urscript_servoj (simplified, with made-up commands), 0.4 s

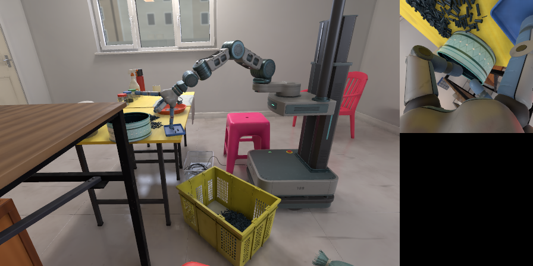R joints 5 -38 58 66 18 6 -77, 855 275 725, 78 14 -62, -17 99 0, 26, tips 0 -23 128, 124 0 138, 0 23 127, -124 0 138. Torso joints 394. Camera 572 1282 997, 4 -93 -36, -100 -3 -3
servoj([0.0816, -0.6642, 1.0127, 1.1498, 0.3218, 0.1080, -1.3412])
rq_move(213)
set_thumb([0.000, -0.023, 0.128])
set_index([0.124, 0.000, 0.138])
set_middle([0.000, 0.023, 0.127])
set_ring([-0.124, 0.000, 0.138])
set_torso([0.394])

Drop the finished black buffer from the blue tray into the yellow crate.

servoj([0.0959, -0.6887, 0.9919, 1.1903, 0.3287, 0.0930, -1.3299])
set_index([0.125, 0.000, 0.138])
set_ring([-0.124, 0.000, 0.137])
